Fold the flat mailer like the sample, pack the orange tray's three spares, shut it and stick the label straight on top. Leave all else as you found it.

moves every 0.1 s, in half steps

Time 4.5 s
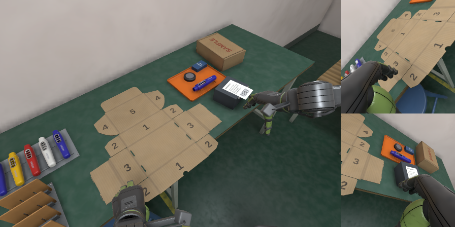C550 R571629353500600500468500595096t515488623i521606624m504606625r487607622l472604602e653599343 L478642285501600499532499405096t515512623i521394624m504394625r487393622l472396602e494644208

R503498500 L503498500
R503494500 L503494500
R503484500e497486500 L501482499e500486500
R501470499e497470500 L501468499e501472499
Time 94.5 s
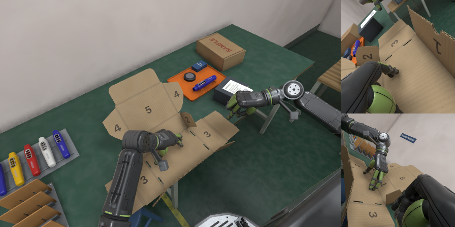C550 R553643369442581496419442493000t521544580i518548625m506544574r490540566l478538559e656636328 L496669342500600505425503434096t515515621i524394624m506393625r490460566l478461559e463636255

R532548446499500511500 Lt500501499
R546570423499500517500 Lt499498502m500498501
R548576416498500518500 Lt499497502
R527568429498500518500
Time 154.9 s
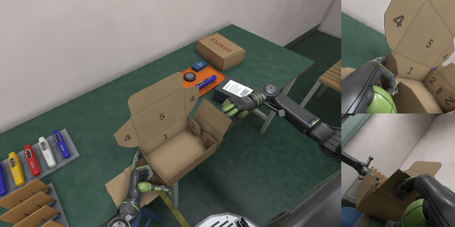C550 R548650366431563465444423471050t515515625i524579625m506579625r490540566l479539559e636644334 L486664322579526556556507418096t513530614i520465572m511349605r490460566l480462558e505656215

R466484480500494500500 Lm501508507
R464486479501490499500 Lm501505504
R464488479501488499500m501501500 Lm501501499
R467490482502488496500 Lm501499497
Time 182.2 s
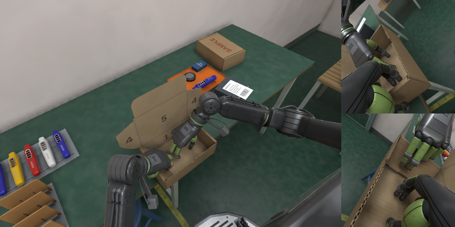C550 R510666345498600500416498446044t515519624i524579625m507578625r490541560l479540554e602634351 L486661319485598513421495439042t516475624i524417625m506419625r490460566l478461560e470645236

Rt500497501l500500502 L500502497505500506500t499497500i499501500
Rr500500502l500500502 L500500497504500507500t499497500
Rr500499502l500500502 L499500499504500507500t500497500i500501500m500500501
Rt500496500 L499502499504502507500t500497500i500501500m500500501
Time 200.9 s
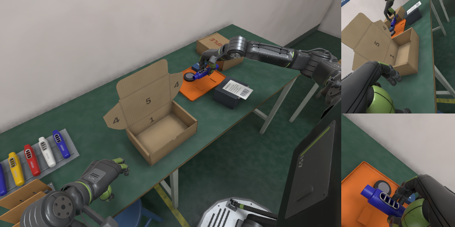C550 R539645441492599512440486579025t515525624i524565625m506565626r490540561l479540556e632610398 L461636300502599514464514408055t515488624i524418626m506418625r490459566l478461560e489631227

Rr500500497l500500498
hold
R500492492r500501497l500501498
R497470464
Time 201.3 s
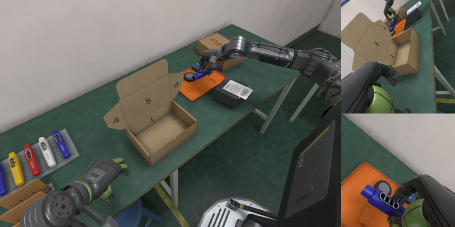C550 R538644440492599511440486579025t515525624i524565625m506565626r490541558l478540553e631610398 L461636301502599514464514408055t515488624i524418626m506418625r490459566l478461560e489631227

R495450432501500501500
R493456406506498503500t501520495m500488495r500501498l500501498
R493476395508498506500
R492492391510496508500
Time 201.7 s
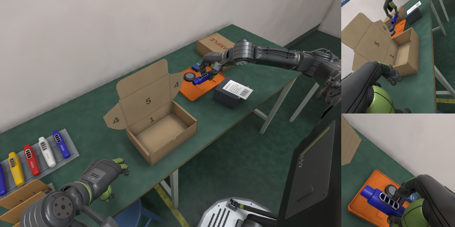C550 R537637420488598516440480577025t515524624i524565625m507565626r490542556l478542551e633610398 L461636300502599514464514408055t515488624i524418626m506418625r490459566l478461560e489631227

R489498388508496506500i498491497r499502499
R481498393507496507500
R466498401507496507500
R446500411504498504500
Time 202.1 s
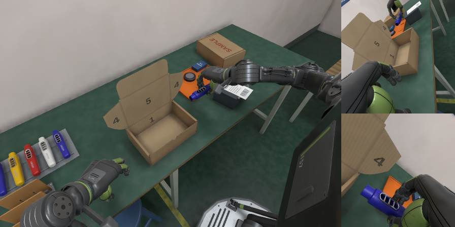C550 R531637398483596521439473575025t515524624i523565625m507565626r490543556l478542551e625621395 L461636300502599514464514408055t515488624i524418626m506418625r490459566l478461560e489631227

R429502419504498502500e386564476
R418502426504498502500e381550471
R415500428503498503500e384540462
R415500428504498504500e389530458
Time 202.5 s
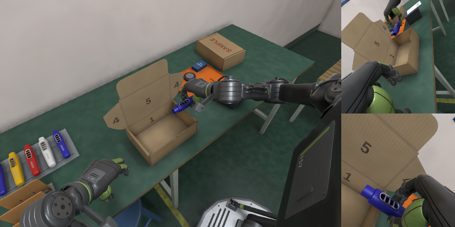C550 R512638382481595523439470573025t515524624i523565625m507565626r489543556l478542551e600633388 L461636300502599514464514408055t515488624i524418626m506418625r490459566l478461560e489631227

R415502428504498504500e397522456
R417508433504498504500
R421516440504498504500
R431538460503498503500
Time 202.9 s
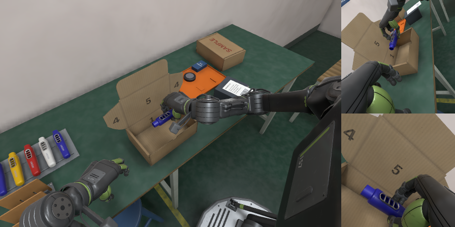C550 R494641369478594526439466572025t515524624i523565625m507565626r489543556l478542551e579637378 L461636300502599514464514408055t515488624i524418626m506418625r490459566l478461560e489631227

R443560479501498501500
R458574495e495512480
R469578504e505512487
R481572512e512512492
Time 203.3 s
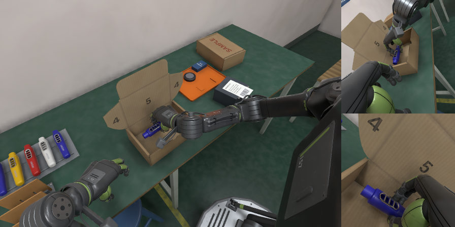C550 R484657368478594526439466571025t515524624i523565625m507565626r489543556l478542551e576640372 L461636300502599514464514408055t515488624i524418626m506418625r490459566l478461560e489631227

R491562514
R498536510
R503512503
hold
hold
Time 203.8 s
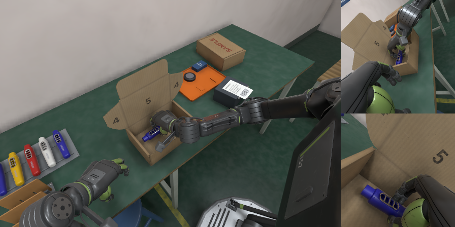C550 R483664369478594526439466571025t515524624i523565625m507565626r489543556l478542551e578641371 L461636300502599514464514408055t515488624i524418626m506418625r490459566l478461560e489631227

hold
hold
hold
R503498503
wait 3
R503496500t500511498i500496499m499494498
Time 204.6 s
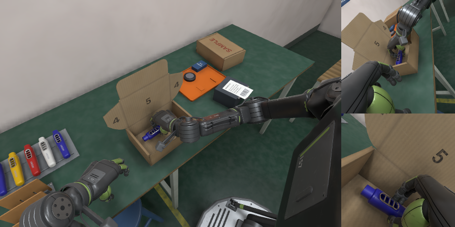C550 R483664370478594526439466571025t515524625i523565625m507565626r489543556l478542551e579641371 L461636300502599514464514408055t515488624i524418626m506418625r490459566l478461560e489631227

R504494499t500499500i500499500m500499500
R504490496t500498500i500502500m500502500
R504484496t500496500i500504500m500504500
R507468493t500493500i500510500m500512500r500499502l500499501
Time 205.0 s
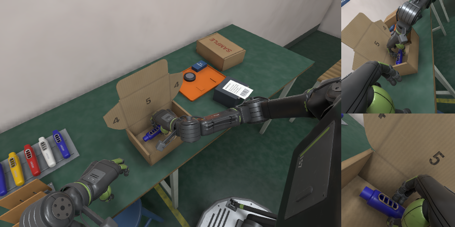C550 R484661369478594526439466571032t515521625i523568625m507568626r489543556l478542551e578641371 L461636300502599514464514408055t515488624i524418626m506418625r490459566l478461560e489631227

R513452491m500510499r501496504l500500503
R522436488t500498499m500506499r500499505l500499503
R530426489t500501500r500499503l501498506e489484515
R539422492t500502500r500501505
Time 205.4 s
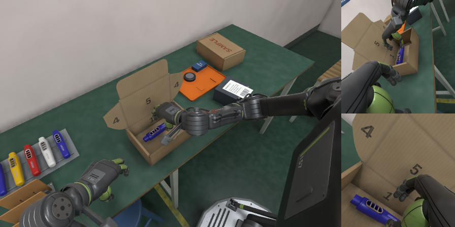C550 R488649367478594526439465571044t515517624i523575625m507576625r490541560l478540555e577639373 L461636300502599514464514408055t515488624i524418626m506418625r490459566l478461560e489631227

R538426495l500500503
R526452495t500501500l500500502
Rr500500502
hold
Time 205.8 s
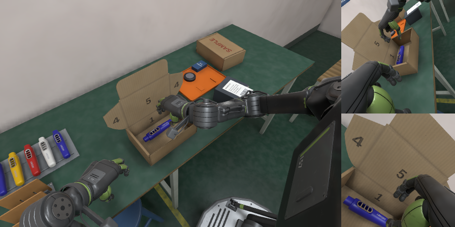C550 R493639366478594526439466571043t515518625i523576625m507576625r490541565l478539559e576637375 L461636300502599514464514408055t515488624i524418626m506418625r490459566l478461560e489631227

Rr500499501l501500501
Rr500499501
hold
R522496515t500488500i500512500m500512500
R556494544497502497500t500484500i500516500m500516500
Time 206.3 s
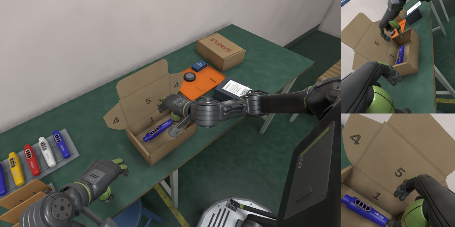C550 R496639368478594526439466571054t515513625i523582626m507582625r490540566l479539560e577637376 L461636300502599514464514408055t515488624i524418626m506418625r490459566l478461560e489631227

R581492564494502497500e580490549
R590492569494502497500e595484554
R590492569496502496500e600478550
R588492569496502496500
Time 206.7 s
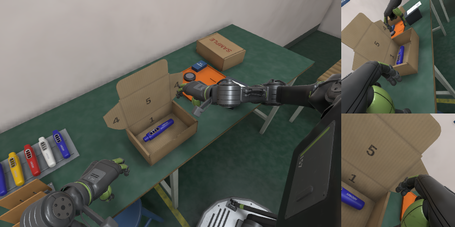C550 R516638383481595523439470573074t515502625i523591625m507592625r490540566l479539560e597634387 L461636300502599514464514408055t515488624i524418626m506418625r490459566l478461560e489631227

R583492570494502497500
R574494576493502495500
R560498583493502493500
R544500595492500491500
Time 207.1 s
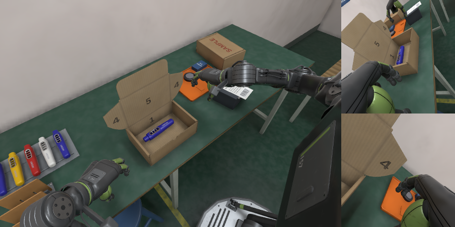C550 R530637400485597518438477575075t515502625i523591625m507592625r490540566l479539560e620625394 L461636300502599514464514408055t515488624i524418626m506418625r490459566l478461560e489631227

R529502603492498491500e563434524
R522504607490498492500
R516504607490498492500
R511506607492498494500
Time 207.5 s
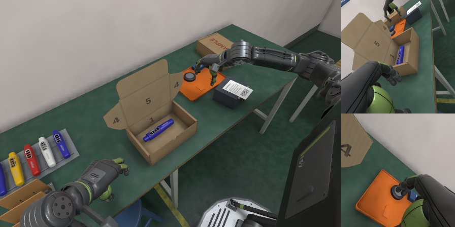C550 R535639423491599511435486575075t515502625i523591625m507592625r490540566l479539560e630612398 L461636300502599514464514408055t515488624i524418626m506418625r490459566l478461560e489631227

R505508606495498494500
R501508608496498496500
R499510606496500496500
R498510605495500494500
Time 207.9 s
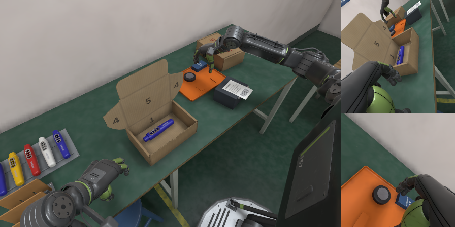C550 R535641447495600506435492575075t515502625i523591625m507592625r490540566l479539560e625611400 L461636300502599514464514408055t515488624i524418626m506418625r490459566l478461560e489631227

R498512605495498494500
R497510606496498496500
R495510602497498494500
R496508590497498494500
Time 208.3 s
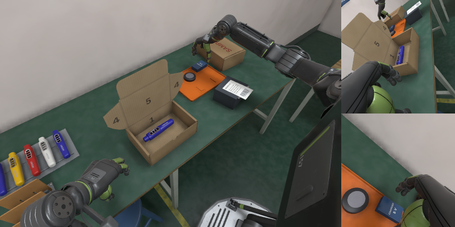C550 R535643468498600502433497575075t515502625i523591625m507592625r490540566l479539560e610611402 L461636301502599514464514408055t515488624i524418626m506418625r490459566l478461560e489631227

R498506578497498494500
R498502542
R497498511
hold
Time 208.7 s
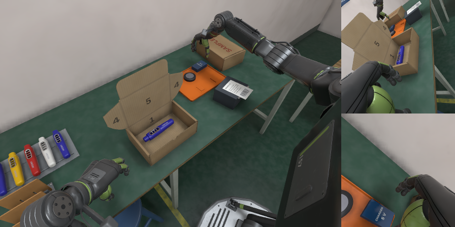C550 R535644479500600500433500574075t515502625i523591625m507592625r490540566l479539560e599606403 L461636300502599514464514408055t515488624i524418626m506418625r490459566l478461560e489631227

hold
hold
hold
R497496494
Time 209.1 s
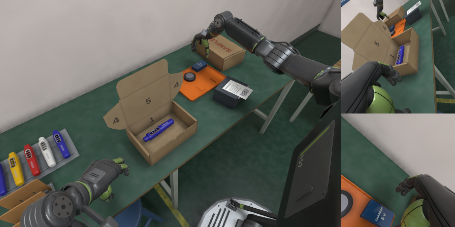C550 R535644479500600501433500574075t515502625i523591625m507592625r490540566l479539560e598607403 L461636300502599514464514408055t515488624i524418626m506418625r490459566l478461560e489631227

R498496491
hold
hold
R501534499500502500500t500502500i500497500m500497500
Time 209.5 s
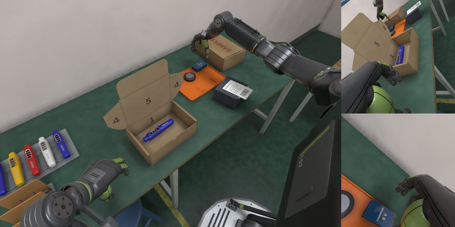C550 R534645479500600501433500574075t515502625i523591625m507592625r490540566l479539560e599607403 L461636300502599514464514408055t515488624i524418626m506418625r490459566l478461560e489631227

R504572499t500504500i500495500m500495500
R503580497t500504500i500495500m500495500
R503564497t500504500i500495500m500495500
R502546496t500504500i500495500m500495500
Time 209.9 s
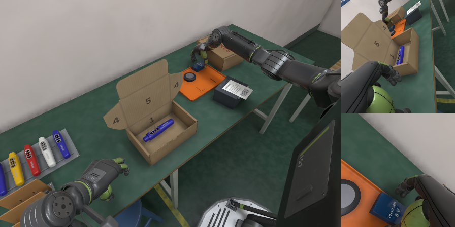C550 R535662479500600500434500575064t515506625i523585625m507585625r490540566l479539560e597612401 L461636301502599514464514408055t515488624i524418626m506418625r490459566l478461560e489631227

R503528497t500504500i500495500m500495500
R501512499t500504500i500495500m500495500
Rt500504500i500495500m500495500
Rt500504500i500495500m500495500
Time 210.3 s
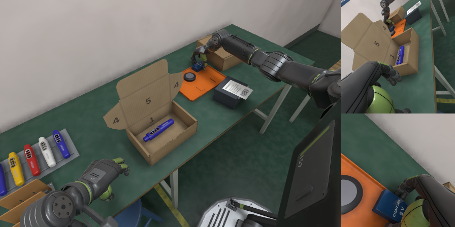C550 R535665479500600500434500575055t515510625i523580625m506580625r490540566l479539560e596613400 L461636300502599514464514408055t515488624i524418626m506418625r490459566l478461560e489631227

Rt500504500i500501500m500495500
Rt500504500i500501500m500501500
R502496496t500504500
Rt500504500m500501500
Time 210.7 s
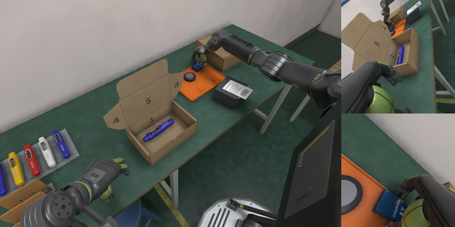C550 R535665479500600500434500575050t515515625i523581625m507580625r490540566l479539560e596613400 L461636300502599514464514408055t515488624i524418626m506418625r490459566l478461560e489631227

Rt500504500
R500492497t500505500
R500484497
R500468497t500502500i500498500m500498500
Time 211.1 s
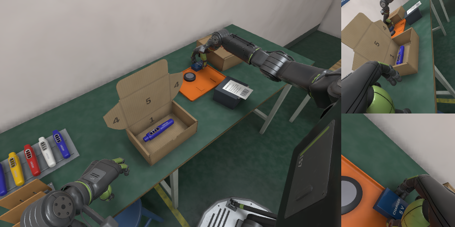C550 R535663479500600500434500575046t516519625i523581625m506580625r490540566l479539560e596613401 L461636300502599514464514408055t515488624i524418626m506418625r490459566l478461560e489631227

R501448499t500507499i500495500m500495499r500500498l500500498
R499424499t501516496i500490499m500491498r500500497
R499414499t501519495i499489498m500489497r500500497l501500497
R500442497t501516496i499490499m499490498r500500497
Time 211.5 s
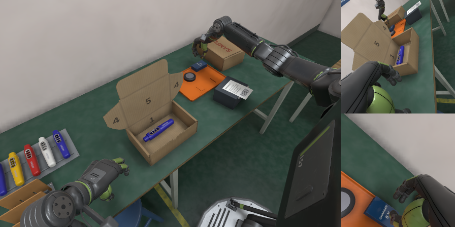C550 R534648479500600501434500575019t516536621i523570624m506569623r490540563l479539557e598609403 L461636300502599514464514408055t515488624i524418626m506418625r490459566l478461560e489631227

R503478497t499495503i500498501m500498502r500500503l500500502
Rt498491504i501499501m500499502
Rt499493503i501498501m500499502
Rt500501501i501496500m500496500
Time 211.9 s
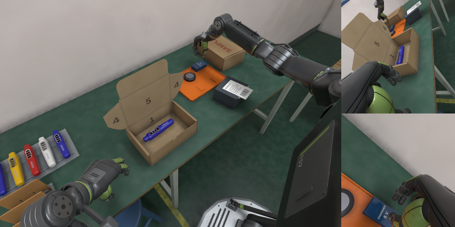C550 R535647479500600500434500575022t515530624i524567625m506567625r490540566l479539559e599608403 L461636301502599514464514408055t515488624i524418626m506418625r490459566l478461560e489631227

Rt500504500i500496500m500496500
Rt500504500i500495500m500495500
Rt500501500i500498500m500499500
R500494497t500483500i500513500m500514500
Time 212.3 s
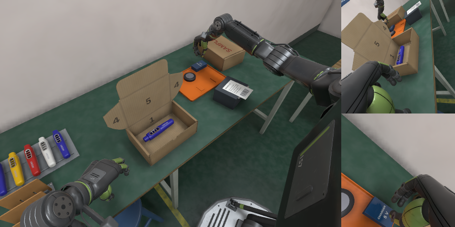C550 R535647479500600500434500575013t515534624i524562625m506562625r490540566l479539560e599608403 L461636300502599514464514408055t515488624i524418626m506418625r490459566l478461560e489631227

R500490497t500471500i500525500m500527500
R500488497t500471500i500527500m500525500
Ri500517500m500516500
hold
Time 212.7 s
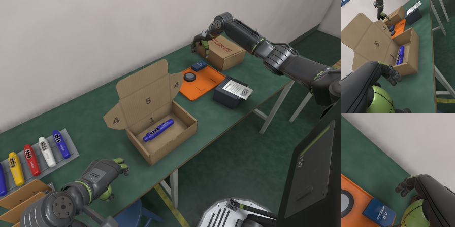C550 R535646479500600500434500575070t515504625i524590626m506589625r490540566l479539560e599608403 L461636300502599514464514408055t515488624i524418626m506418625r490459566l478461560e489631227

hold
hold
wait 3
R503496497
hold
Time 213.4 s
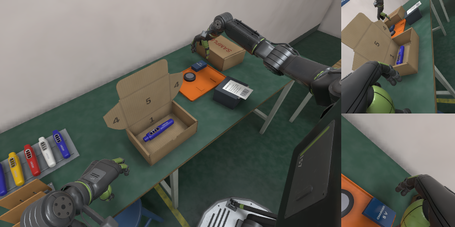C550 R535646479500600500434500575075t515502624i524592626m506592625r490540566l479539560e599608403 L461636300502599514464514408055t515488624i524418626m506418625r490459566l478461560e489631227

hold
R500502497500502500500t500501500m500499500
R499534499500506500500t500505500i500496500m500495500
R499566499500510500500
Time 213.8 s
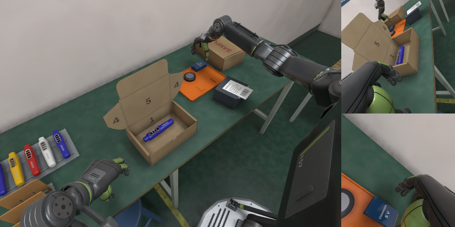C550 R535651479501600500436500577070t515504624i524590626m506589625r490540566l479539560e598609403 L461636300502599514464514408055t515488624i524418626m506418625r490459566l478461560e489631227

R500572500t500505500m500495500
R501562499t500505500i500496500m500495500
R501542499i500496500m500495500
R502524496t500504500i500496500m500495500
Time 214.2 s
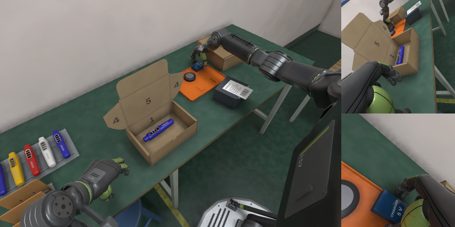C550 R534663480500600500437500578059t515510624i524585626m506583625r490540566l479539560e596613400 L461636301502599514464514408055t515488624i524418626m506418625r490459566l478461560e489631227

R502508496t500504500i500496500m500495500
Rt500504500i500496500m500495500
Rt500504500i500495500m500495500
Rt500504500i500495500m500495500
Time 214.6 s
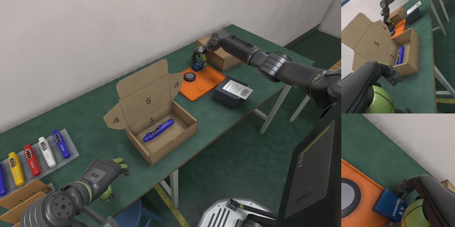C550 R535664479500600500437500578050t515514624i524580626m506578626r490540566l479539560e596613400 L461636300502599514464514408055t515488624i524418626m506418625r490459566l478461560e489631227

R500496497t500504500i500495500m500500499
Rt500504500i500495500m500501500
Rt500504500i500499500
Rt500499500i500499500
R500492497t500504499i499496499m500497499r500500499
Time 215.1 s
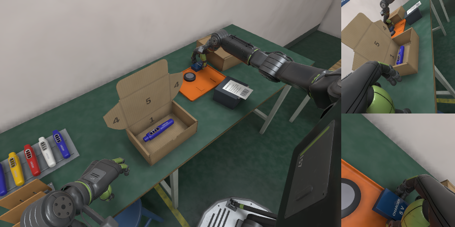C550 R535664479500600500438500578047t515517625i524578626m506579626r490540566l479539560e595613400 L461636300502599514464514408055t515488624i524418626m506418625r490459566l478461560e489631227

R501486499t500511498i499492498m500493498r500500497l500500498
R501468499t501519496i499489498m500490497l501500497
R501446499t501519496r500500497
R499424499t501519496i499490499m500492498r500500497l501501497
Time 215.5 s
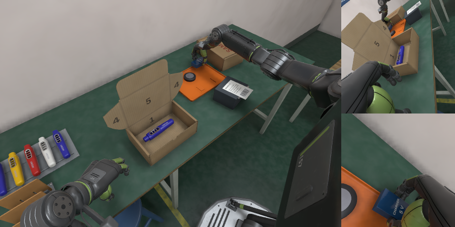C550 R535656480500600500437500578040t515520624i524575625m506575624r490540563l479540557e597612401 L461636300502599514464514408055t515488624i524418626m506418625r490459566l478461560e489631227

R500414497500502500500m500491498r500500497e509470513
R500440497r500500497l500500498e507476510
R500478497500500500500t502519496i499490498r500500497l500500498
R500496497
